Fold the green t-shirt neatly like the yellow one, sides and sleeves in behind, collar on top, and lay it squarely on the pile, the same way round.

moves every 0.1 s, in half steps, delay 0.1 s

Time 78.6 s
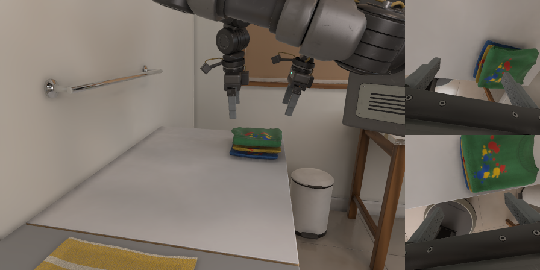C516 R575547492479596516518487598110e614449525 L530547480508598518519481596110e492469419

R528448498496500496500 L472446432492498504500e504440436
R526452498496500496500 L474450438492500506500e508442440
R522460498496500496500 L478458446492500506500e512452452
R520466500496500496500 L482464456492498504500e510464464
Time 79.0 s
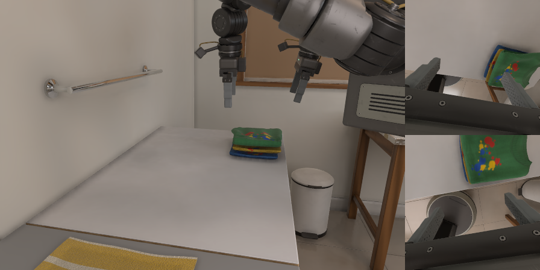C516 R581537491482597513517490598110e624441528 L524536466504599512519487597110e493454404

R514476500494500496500 L486476470492498504500e510472480
R508486500494500496500 L490484482492498504500e512474492
R502494500 L496494490e510482500
hold
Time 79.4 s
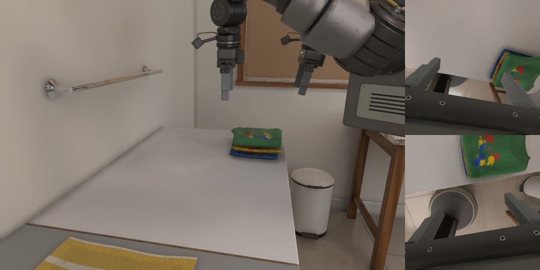C516 R583533491484598510517493598110e628439529 L522532461502600508517492598110e495450401

L500500500
hold
hold
hold
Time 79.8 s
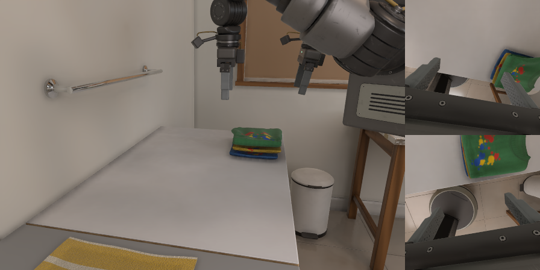C516 R583533491484598510517493598110e628439529 L522532461502600508517492598110e496449401

hold
hold
hold
hold
